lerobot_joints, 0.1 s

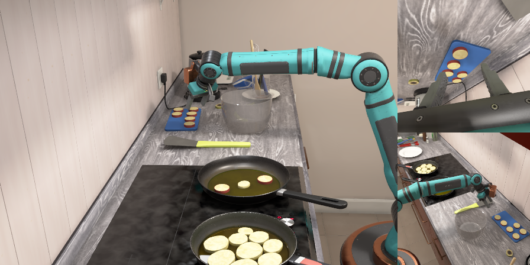R joints 34 15 77 -26 63 50, 710 -544 124, 12 -55 -82, 98 21 0, 60. Camera 1311 1169 717, -31 -88 -37, -93 35 -5
{"j1.pos": 34.1, "j2.pos": 15.0, "j3.pos": 77.2, "j4.pos": -25.8, "j5.pos": 63.4, "j6.pos": 50.5, "grip.pos": 55}

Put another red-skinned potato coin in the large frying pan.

{"j1.pos": 36.3, "j2.pos": 19.5, "j3.pos": 74.0, "j4.pos": -28.3, "j5.pos": 64.2, "j6.pos": 56.0, "grip.pos": 55}
